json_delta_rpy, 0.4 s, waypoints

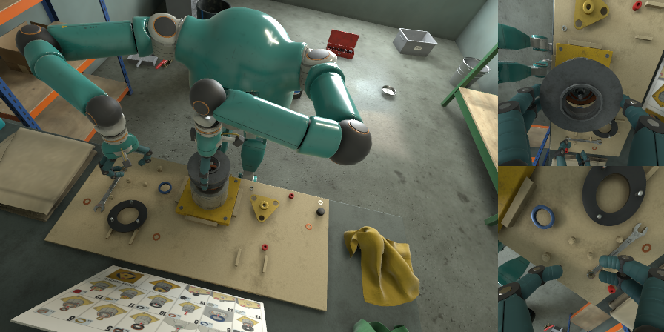R 408 -235 94, -1 0 -100, 72 -69 -1, 47, tips 0 -33 129, 12 31 131, -12 31 130. L 390 8 193, -1 1 -100, 99 11 -1, 109, tips 0 64 146, 12 -62 147, -12 -62 148. Base. Camera 774 139 766, -59 -4 -81, -23 97 12

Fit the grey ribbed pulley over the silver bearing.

{"right": {"position": {"x": -0.3, "y": -0.1, "z": 0.3}, "thumb": {"thumb_x": 0.0, "thumb_y": -0.1, "thumb_z": -0.2}, "index": {"index_x": 0.0, "index_y": -0.1, "index_z": 0.1}, "middle": {"middle_x": 0.0, "middle_y": 0.2, "middle_z": -0.7}}, "left": {"position": {"x": -0.3, "y": 0.1, "z": -15.3}, "rotation": {"roll": -0.2, "pitch": -0.1, "yaw": -0.1}, "grip": 0.75, "thumb": {"thumb_x": 0.0, "thumb_y": -23.7, "thumb_z": 2.1}, "index": {"index_x": 0.0, "index_y": 18.6, "index_z": 1.5}, "middle": {"middle_x": 0.0, "middle_y": 18.7, "middle_z": 2.0}}, "base": {"forward": -0.2, "left": -0.1, "turn_left": 0.0}}
